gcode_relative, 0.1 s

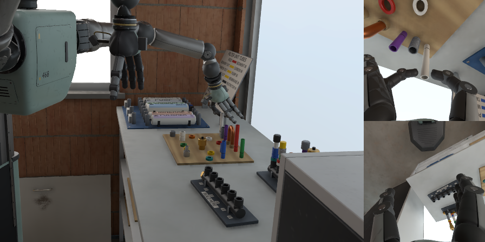R 361 -65 361, 0 0 -100, 0 100 0, 126, tips 0 -75 145, 23 74 147, 0 74 147, -23 74 147. L 546 745 98, 26 23 -94, -75 66 -4, 24, tips 0 22 128, 23 -101 131, 0 -20 130, -23 -101 131. Base. Camera 711 -1074 573, -18 95 -27, 98 20 4

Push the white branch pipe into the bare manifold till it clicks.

T2 G91 G1 X-0.2 Y0.4 Z-0.3 A0.0 B0.0 C0.0 S24.3
